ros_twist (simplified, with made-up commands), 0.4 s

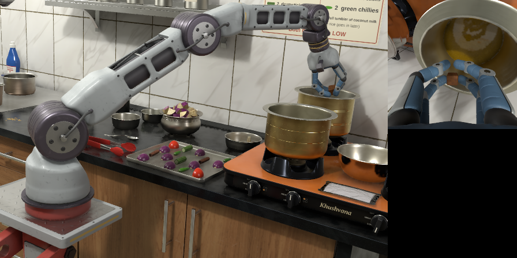R 1024 -447 250, 40 -25 -88, -15 93 -33, 5, tips 18 -11 144, 18 10 143, -18 17 146, -18 -18 146. Camera -476 -845 509, 83 49 -27, 53 -85 6

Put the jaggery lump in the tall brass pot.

twist: {linear: {x: 0.013, y: -0.005, z: -0.102}, angular: {x: -0.23, y: 0.16, z: 0.53}}
gripper: {position: 0.011}
thumb: {thumb_x: 0.000, thumb_y: -0.013, thumb_z: 0.003}
index: {index_x: 0.000, index_y: 0.011, index_z: 0.003}
middle: {middle_x: 0.000, middle_y: 0.013, middle_z: 0.003}
ring: {ring_x: 0.000, ring_y: -0.013, ring_z: 0.002}
